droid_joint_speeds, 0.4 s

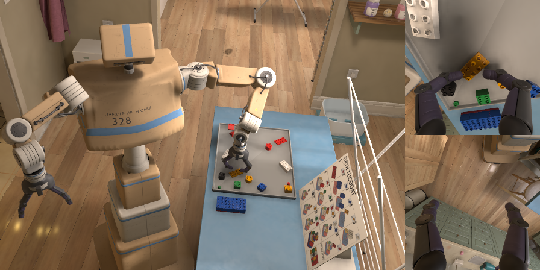R joints 133 -12 116 86 78 42 111, 406 -393 367, 0 0 -100, 0 100 0, 126, tips 0 -74 146, 0 74 147. L joints 78 79 -120 122 -53 -23 -3, 196 431 29, -1 0 -100, 63 78 0, 34, tips 0 26 130, 0 -25 130. Torso joints 608. Base. Camera 1354 -312 1431, -68 33 -66, 40 92 5

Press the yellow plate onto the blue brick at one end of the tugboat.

[0.00, 0.00, 0.00, 0.00, 0.00, 0.00, 0.00, 0.00, 0.000, 0.000, 0.000, 0.000, 0.000, 0.000, -0.06, -0.07, -0.07, -0.09, 0.14, -0.02, -0.04, 0.80, 0.000, -0.012, 0.000, 0.000, 0.012, 0.000, 0.000, 0.000, 0.000, 0.000]
